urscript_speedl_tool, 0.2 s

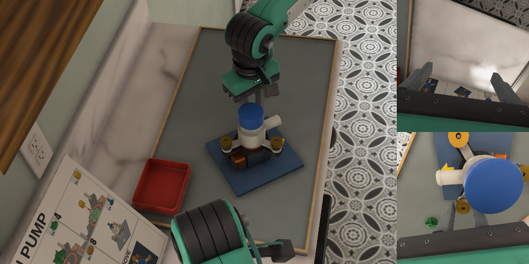R 28 869 744, 1 100 0, -85 0 -53, 30. L -46 770 287, 0 100 0, -11 0 -99, 110. Base. Camera 980, -8 78 62, 99 10 0

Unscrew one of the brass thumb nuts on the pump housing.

speedl(in_tool([0.001, 0.003, -0.002, 0.00, 0.00, 2.24]), a=5) # right
rq_move(186) # right
speedl(in_tool([0.000, 0.000, 0.000, 0.00, 0.00, 0.00]), a=5) # left
rq_move(0) # left
set_base([0.000, 0.000, 0.00])
